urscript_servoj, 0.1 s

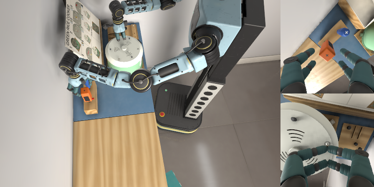R joints 42 4 -41 72 29 -103 100, 518 -58 958, 0 0 -100, 48 -88 0, 0, tips 19 -7 109, 19 8 109, -19 6 108, -19 -6 108. L joints 64 33 -45 49 54 -96 70, 604 360 1035, 0 0 -100, -44 -90 0, 62, tips 19 39 131, 19 -39 131, -19 -39 131, -19 39 131. Torso joints 839. Base. Camera 237 772 1971, 7 -42 -90, -98 -20 2
servoj([0.7320, 0.0666, -0.7216, 1.2592, 0.5120, -1.7910, 1.7378]) # right
rq_move(255) # right
set_thumb([0.019, -0.007, 0.109]) # right
set_index([0.019, 0.008, 0.109]) # right
set_middle([-0.019, 0.006, 0.108]) # right
set_ring([-0.019, -0.006, 0.108]) # right
servoj([1.1165, 0.5696, -0.7843, 0.8620, 0.9389, -1.6832, 1.2196]) # left
rq_move(114) # left
set_thumb([0.019, 0.039, 0.131]) # left
set_index([0.019, -0.039, 0.131]) # left
set_middle([-0.019, -0.039, 0.131]) # left
set_ring([-0.019, 0.039, 0.131]) # left
set_torso([0.839])
set_base([0.000, 0.000, 0.0000])

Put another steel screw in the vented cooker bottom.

servoj([0.7293, 0.0670, -0.7226, 1.2546, 0.5106, -1.7845, 1.7357]) # right
set_thumb([0.019, -0.005, 0.107]) # right
set_index([0.019, 0.002, 0.105]) # right
set_middle([-0.019, 0.003, 0.106]) # right
set_ring([-0.019, -0.004, 0.106]) # right
set_base([0.000, 0.000, 0.0001])
